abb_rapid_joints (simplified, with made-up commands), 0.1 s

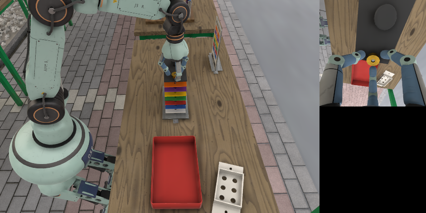R joints -19 7 94 -4 69 38, 426 137 246, 0 -1 -100, 95 -30 0, 39, tips 0 -27 146, 24 14 146, -24 14 146. Torso joints 157. Base. Camera 406 -568 823, -5 68 -73, 100 1 -5
MoveAbsJ [-18.9,6.8,94.0,-4.3,68.8,37.8], v10, fine, tool0;
g_MoveTo 38.8;
Set_thumb [0.0,-27.1,146.4];
Set_index [23.8,13.9,146.2];
Set_middle [-23.6,14.2,146.0];
Set_torso [157.1];
Set_base [0.0,0.0,0.0];

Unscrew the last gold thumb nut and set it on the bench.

MoveAbsJ [-18.9,6.8,94.0,-4.3,68.8,39.9], v10, fine, tool0;
g_MoveTo 39.5;
Set_index [24.4,13.4,146.2];
Set_middle [-23.6,14.3,146.0];
Set_base [0.1,0.0,0.0];
